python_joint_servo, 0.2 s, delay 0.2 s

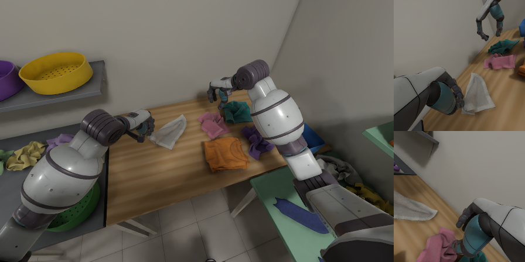R joints 44 28 -18 110 39 -83 3, 718 -175 197, 8 4 -100, 89 45 9, 35, tips 21 30 153, 30 86 155, 6 86 154. L joints 33 39 -27 129 26 -76 28, 602 154 160, 15 -4 -99, -94 30 -16, 0, tips 24 -57 152, 30 -75 153, 8 -66 156. Torso joints 526. Base. Head -7 51. Camera 155 -9 695, 62 -8 -78, -12 -99 0
right.servo_j([0.771, 0.485, -0.308, 1.924, 0.673, -1.445, 0.045])
right.gripper.move(0.035)
right.move_thumb(0.021, 0.030, 0.153)
right.move_index(0.030, 0.086, 0.155)
right.move_middle(0.006, 0.086, 0.154)
left.servo_j([0.569, 0.686, -0.463, 2.250, 0.456, -1.335, 0.481])
left.gripper.move(0.000)
left.move_thumb(0.024, -0.057, 0.152)
left.move_index(0.030, -0.075, 0.153)
left.move_middle(0.008, -0.066, 0.156)
torso.move(0.526)
base.move(0.000, 0.000, 0.000)
head.move(-0.122, 0.894)

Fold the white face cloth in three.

right.servo_j([0.744, 0.467, -0.334, 1.969, 0.656, -1.442, 0.060])
left.servo_j([0.423, 0.768, -0.439, 2.302, 0.433, -1.232, 0.497])
left.move_thumb(0.026, -0.086, 0.137)
left.move_index(0.029, -0.058, 0.147)
left.move_middle(0.007, -0.051, 0.148)
